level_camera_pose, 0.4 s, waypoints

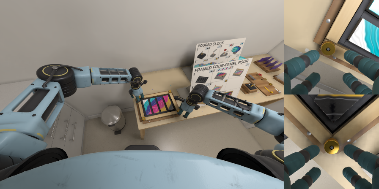R 270 600 246, 0 100 -1, 48 1 88, 32, tips 19 -24 131, 19 24 131, -19 24 131, -19 -24 131. L -39 589 348, 0 100 -1, 65 -1 -76, 32, tips 18 24 131, 19 -24 131, -19 -25 131, -19 24 131. Base. Head 0 57. Camera 648, 0 84 54, 100 0 0
R568650312500600499548501588032t500500500i500500500m500500500r500500500 L490647337500600499565499424032t500500500i500500500m500500500r500500500 B500500500 E500500

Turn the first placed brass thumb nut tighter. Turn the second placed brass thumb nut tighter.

R567651311500600499549501587032t501501501 L490651338500600500567500426032t499500500 E501500
